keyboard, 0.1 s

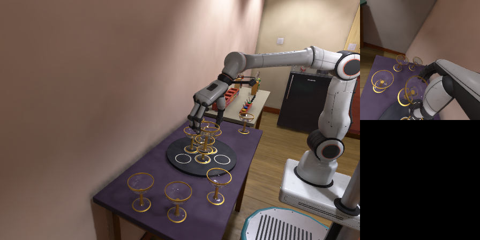R 138 405 834, -1 100 0, -86 -1 -51, 88, tips 22 12 177, 34 123 178, 9 121 178, -15 61 79, -31 59 72. Base. Camera 674, 2 42 91, 100 -5 0

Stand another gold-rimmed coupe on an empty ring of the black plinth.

> d14 r9 w15 q2 x14
